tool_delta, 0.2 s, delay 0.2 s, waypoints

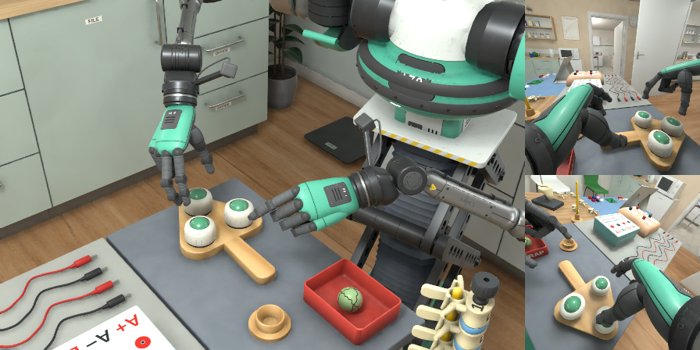R -112 653 894, 29 95 -13, -40 -1 -92, 89, tips 15 -5 124, 24 99 126, 7 98 125, -10 40 65, -21 39 59. L 25 644 800, -71 65 28, 63 40 67, 53, tips 15 0 125, 15 -93 126, 7 -44 74, -10 -41 66, -22 -39 59. Base. Camera 767, 1 58 81, 100 -1 0

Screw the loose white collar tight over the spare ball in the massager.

R494473475500528501501t500500500i500500500m500500500r500500501l500500500 L499500500500500500501t500500500i500500500m500500500r500500500l500500500 B500500500
